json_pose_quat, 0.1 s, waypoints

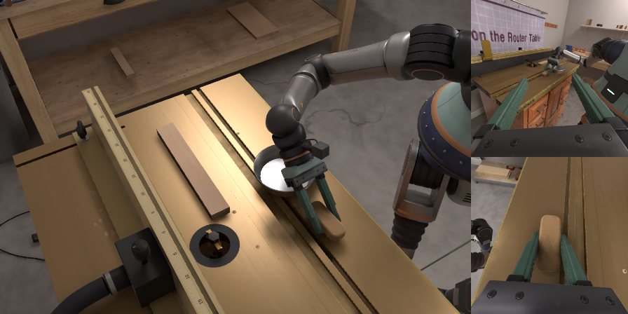R 340 -370 20, 49 54 -68, 75 -67 1, 35. L 436 113 236, -20 -98 -7, -96 18 22, 80. Camera 909 -382 824, -64 -20 -74, -28 96 -2
{"right": {"position": [0.340, -0.370, 0.020], "rotation": [0.161, -0.835, -0.376, -0.367], "gripper": 0.035}, "left": {"position": [0.436, 0.113, 0.236], "rotation": [0.574, 0.524, -0.510, 0.369], "gripper": 0.080}}

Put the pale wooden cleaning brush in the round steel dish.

{"right": {"position": [0.340, -0.370, 0.030], "rotation": [0.160, -0.836, -0.375, -0.368], "gripper": 0.025}}
